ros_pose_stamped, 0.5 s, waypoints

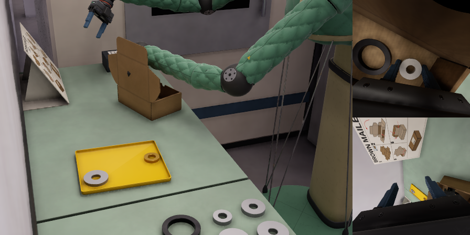R 956 -336 282, 45 57 -68, -60 -37 -71, 71. L 786 -162 20, 12 12 -98, 71 -70 0, 55. Base. Camera 928 1638 875, -15 -87 -47, -99 17 1
right_pose: {position: {x: 0.9558, y: -0.3358, z: 0.2815}, orientation: {x: -0.823, y: 0.406, z: -0.082, w: 0.389}}
right_gripper: {position: 0.0712}
left_pose: {position: {x: 0.7860, y: -0.1621, z: 0.0198}, orientation: {x: -0.920, y: -0.383, z: -0.081, w: 0.032}}
left_gripper: {position: 0.0546}
base: {forward: 0.0000, left: 0.0000, turn_left: 0.000}

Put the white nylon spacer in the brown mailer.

right_pose: {position: {x: 0.9556, y: -0.3358, z: 0.2818}, orientation: {x: -0.823, y: 0.406, z: -0.082, w: 0.389}}
left_pose: {position: {x: 0.7860, y: -0.1621, z: 0.0198}, orientation: {x: -0.919, y: -0.384, z: -0.081, w: 0.034}}
left_gripper: {position: 0.0696}
base: {forward: -0.0001, left: 0.0003, turn_left: 0.000}
